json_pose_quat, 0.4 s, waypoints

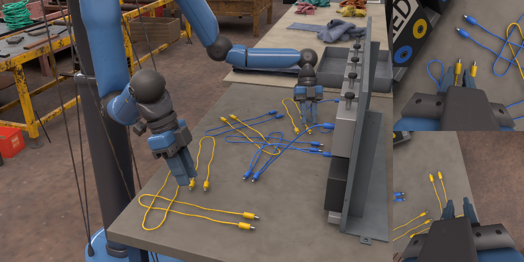R 408 -441 172, 37 -3 -93, -8 -100 0, 24. L 601 208 40, 17 -46 -87, -94 -35 0, 24. Base. Camera 732 -1136 681, -35 82 -46, 93 37 -4
{"right": {"position": [0.408, -0.441, 0.172], "rotation": [0.007, 0.981, -0.042, 0.191], "gripper": 0.024}, "left": {"position": [0.601, 0.208, 0.040], "rotation": [0.146, 0.795, -0.551, 0.210], "gripper": 0.024}, "base": [0.000, 0.000, 0.000]}

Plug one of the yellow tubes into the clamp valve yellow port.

{"right": {"position": [0.409, -0.440, 0.172], "rotation": [0.008, 0.980, -0.042, 0.194]}, "left": {"position": [0.603, 0.202, 0.019], "rotation": [0.142, 0.797, -0.551, 0.205]}, "base": [0.001, 0.000, -0.001]}
